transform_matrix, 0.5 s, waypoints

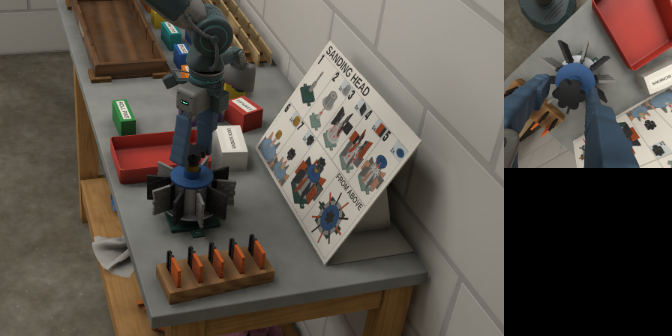R 674 -29 149, 0 -1 -100, 81 59 -1, 60. Camera 291 -1296 993, 30 78 -55, 95 -31 8
matrix: -0.587 0.810 -0.004 0.674 0.810 0.587 -0.008 -0.029 -0.004 -0.008 -1.000 0.149; gripper: 0.060

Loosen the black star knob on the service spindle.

matrix: 0.502 0.865 0.004 0.675 0.865 -0.502 -0.002 -0.058 0.000 0.005 -1.000 0.150
